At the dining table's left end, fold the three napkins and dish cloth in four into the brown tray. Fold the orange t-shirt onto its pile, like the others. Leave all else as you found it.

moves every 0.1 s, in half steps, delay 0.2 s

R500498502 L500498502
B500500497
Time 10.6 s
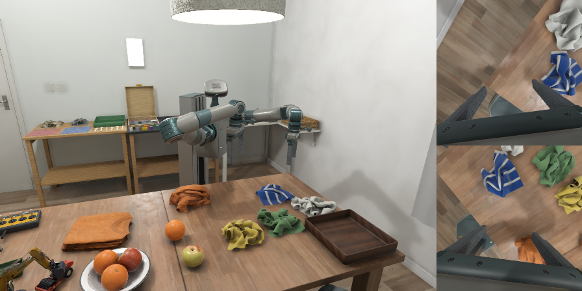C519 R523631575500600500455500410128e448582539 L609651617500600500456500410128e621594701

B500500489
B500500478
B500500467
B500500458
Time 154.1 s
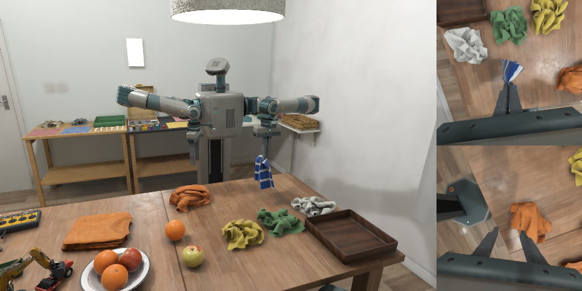C519 R470638580500600500477500403060e388551586 L562627561500600500404500471004e627566617

L548486449
L548490445
L547492443
L547492441e479500486
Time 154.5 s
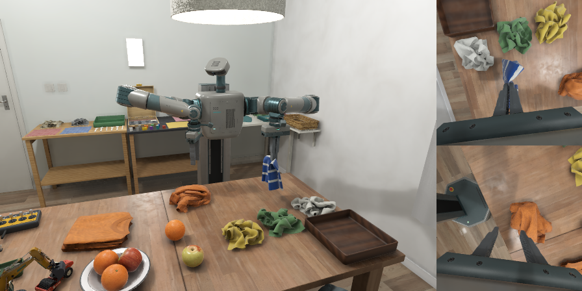C519 R470638580500600500477500403060e388551586 L571625552500600500404500471004e626566616

L547492439e472496481
L545494437e466496478
L543496438
L531496457
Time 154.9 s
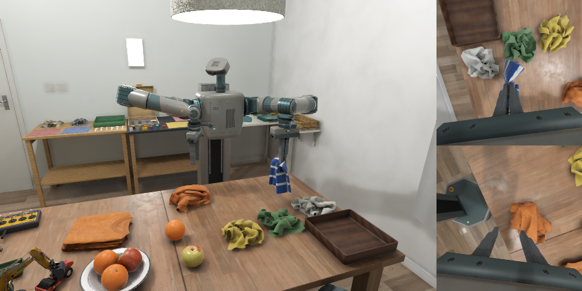C519 R470638580500600500477500403060e388551586 L579624541500600500404501471004e622566614

hold
hold
hold
hold
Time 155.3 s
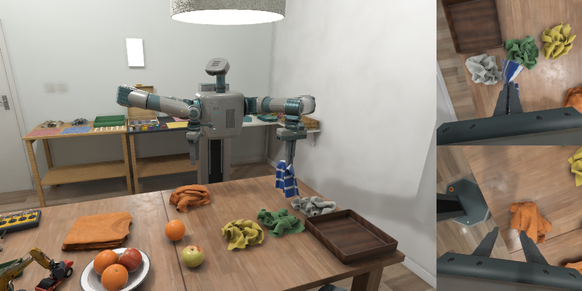C519 R470638580500600500477500403060e388551586 L582624535501600500404501471004e619566612

hold
hold
hold
L500498502 B501500500
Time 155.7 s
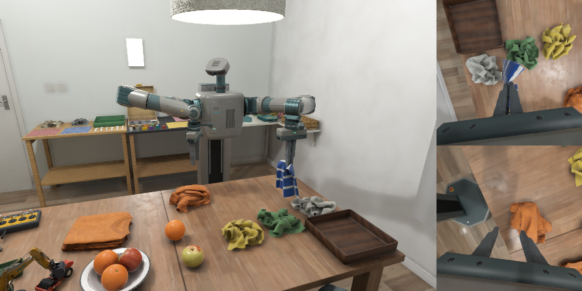C519 R470638580500600500477500403060e388551586 L582624535501600499404501471004e619566612

B506498500
B515496500
B525493500
B534491500
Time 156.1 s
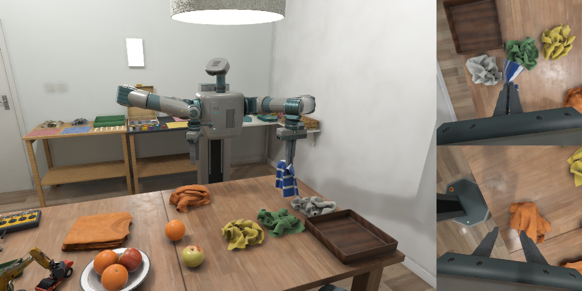C519 R470638578500600500477500403060e388551583 L582623533501600499404501471004e619566609

B540489500
B545488500
B549487500
B551487500
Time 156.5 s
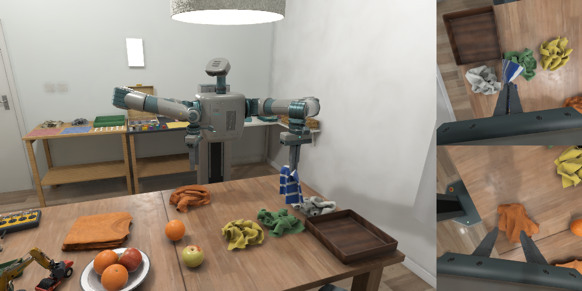C519 R471638559500600500477500403060e389551565 L583624514501600500404501471004e619566591

B550487500
B548487500
B544488500
B538490499
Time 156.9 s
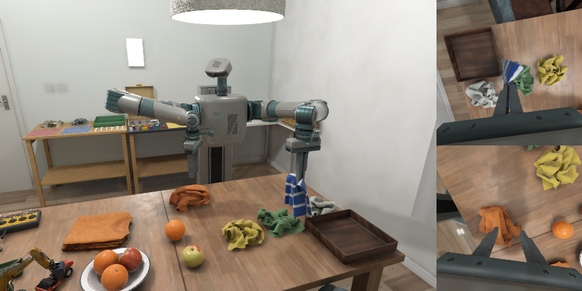C519 R472638536500600500477500403060e389551542 L584624491501600500404501471004e620566568

L501496506 B531492499
B523494500
B514496501
hold
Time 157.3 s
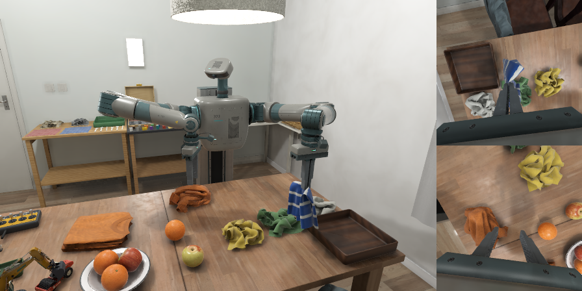C519 R472638522500600500477500403060e390551528 L584624476501600500404501471004e621566553

hold
hold
hold
hold
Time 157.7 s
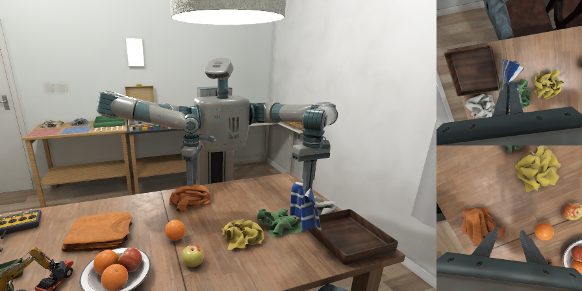C519 R472638521500600500477500403060e390551526 L584623476501600499404501471004e621566552

hold
hold
hold
hold
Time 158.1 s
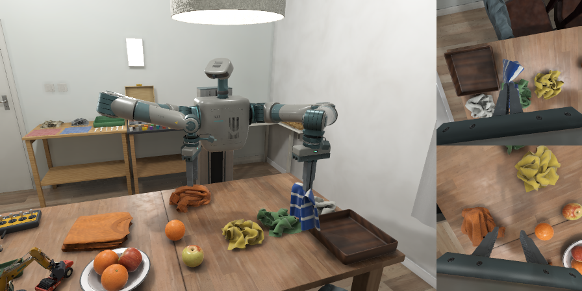C519 R472638521500600500477500403060e390551526 L584624475501600500404501471004e620566552

hold
hold
hold
hold
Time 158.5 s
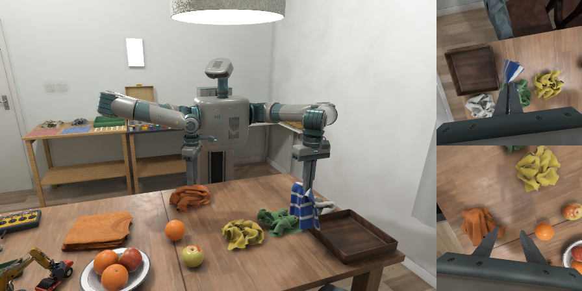C519 R472638521500600500477500403060e390551526 L584624475501600499404501471004e621566552

hold
hold
hold
hold
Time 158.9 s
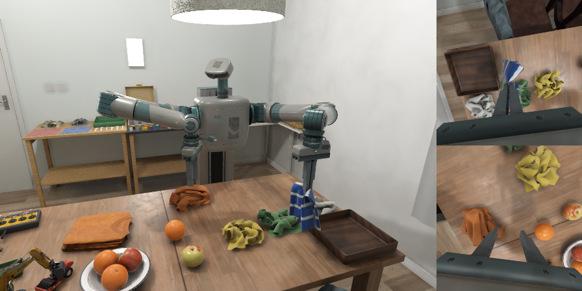C519 R472638521500600500477500403060e390551526 L584624475501600499404501471004e621566552

hold
hold
hold
hold
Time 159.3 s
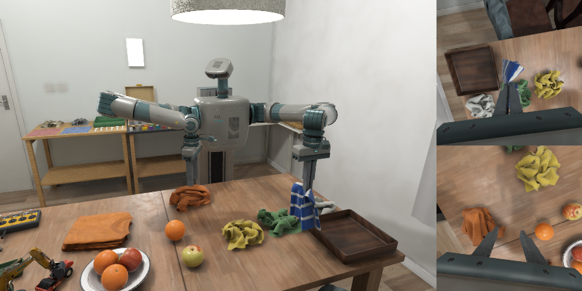C519 R472638521500600500477500403060e390551526 L584624475501600499404501471004e621566552

hold
hold
hold
hold
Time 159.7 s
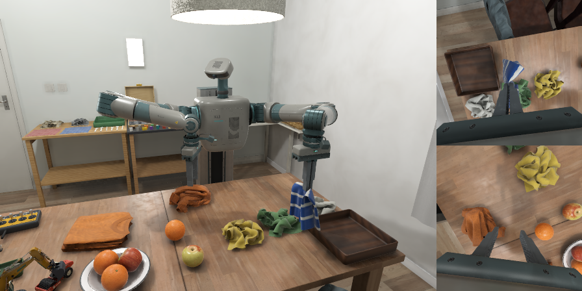C519 R472638521500600500477500403060e390551526 L584624475501600499404501471004e621566552

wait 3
L505520491
L509542477
L512558469
L511556471500500502500
L510550479
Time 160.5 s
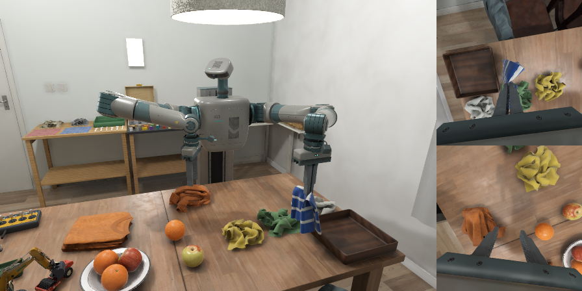C519 R472638521500600500477500403060e390551526 L585631471501600500404501471004e618569550

L510544487
L513538495
L518534504
L527530509
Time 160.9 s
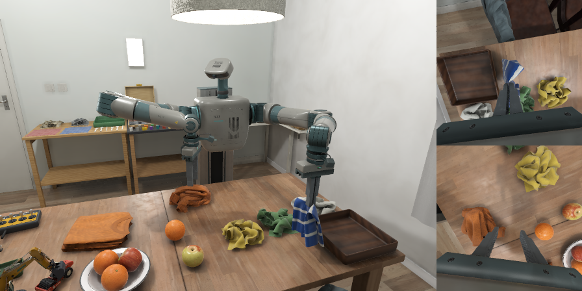C519 R472638521500600500477500403060e390551526 L587638468500600500404500471004e617575549

L533528514
L537524514
L539518514e521508512
L537512514500500504500
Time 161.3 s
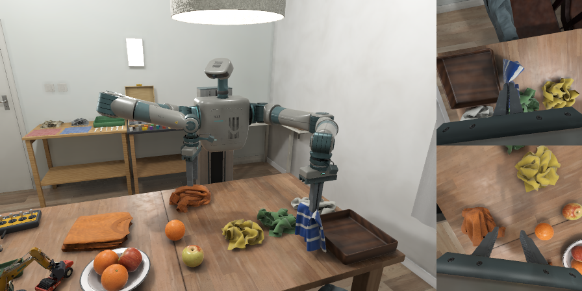C519 R472638521500600500477500403060e390551526 L592644470500600500404500471004e621578551

L537508514499500506500
L537506514497500508500
L537506514497500508500
L539504514497500510500
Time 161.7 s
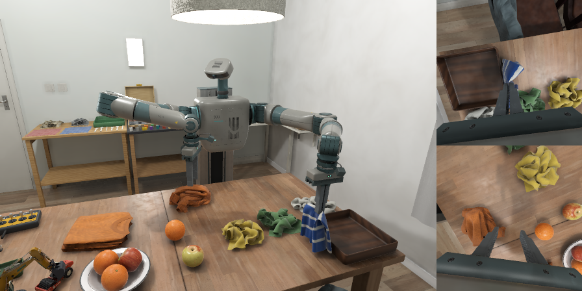C519 R472638521500600500477500403060e390551526 L599646472497600499404497471004e626579554

L539504514497500510500
L539504514497500510500
L538504516497500508500
L541502515497500508500
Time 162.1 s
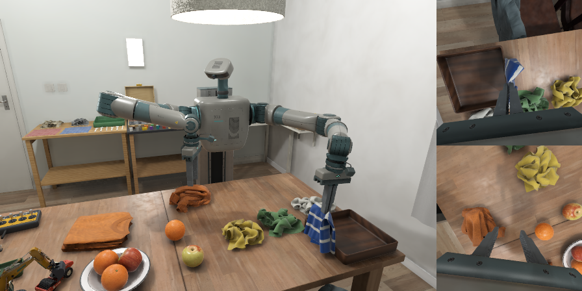C519 R472638521500600500477500403060e390551526 L605647474492600497405491471004e632581558

L541504515497500510500
L541508515497500512500
L540512517497500512500e526510523
L542512517497500512500e524512523
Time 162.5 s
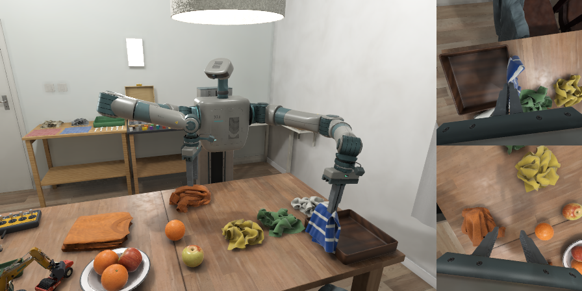C519 R472638521500600500477500403060e390551526 L612648476486599496405485471004e637584563

L545514515494500513500
L542516517494500513500
L542518517494500513500
L539520514496500514500
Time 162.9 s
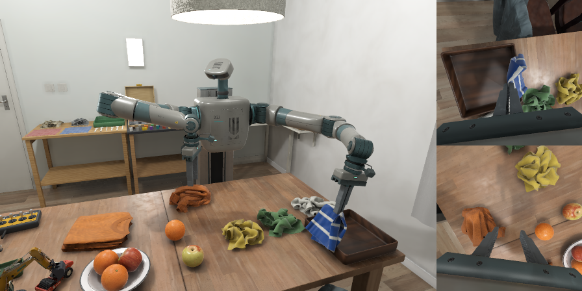C519 R472638521500600500477500403060e390551527 L621652478477597493407476472004e643586568

L537522514496500514500
L533522512497500512500
L533522514497500510500
L531520512497500510500
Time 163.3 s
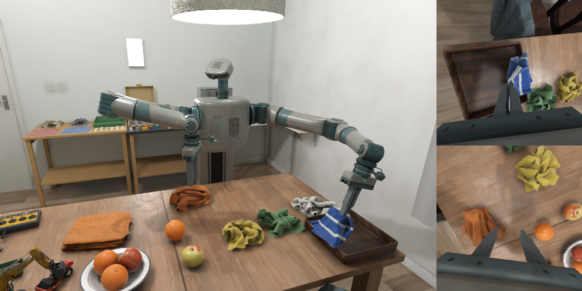C519 R472638521500600500477500403060e390551527 L627655480470595491409469473004e646590572

L527522511497500510500
L527524511497500510500
L525524511497500510500
L525524511497498510500
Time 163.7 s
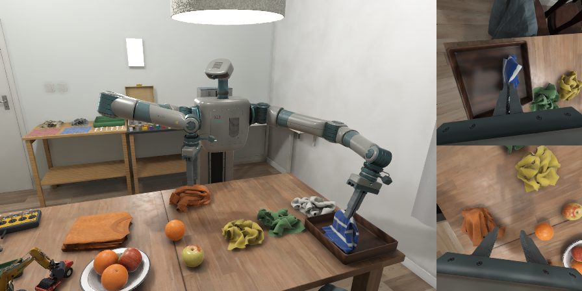C519 R472638521500600500477500403060e390551527 L632660482465593490411463473004e648594574

L523524509495498509500
L521524508495500508500
L521526508497500506500
L519524508497500506500
